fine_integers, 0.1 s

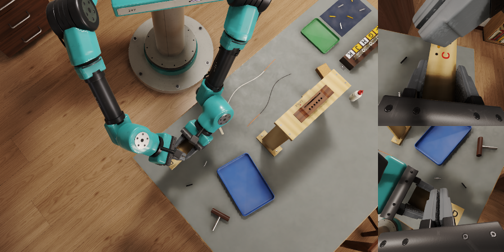R 820 -76 177, 29 65 -70, 92 -39 2, 3. L 790 -57 117, 47 -71 -52, -83 -55 0, 45. Camera 1011 -91 1337, -24 5 -97, 18 98 1
82027,-7634,17675,-21383,-14322,-9100,266,78999,-5699,11668,21138,-11356,11781,4462

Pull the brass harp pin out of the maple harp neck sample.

82028,-7628,17677,-21380,-14324,-9100,8,79003,-5649,8364,21133,-11350,11800,3465
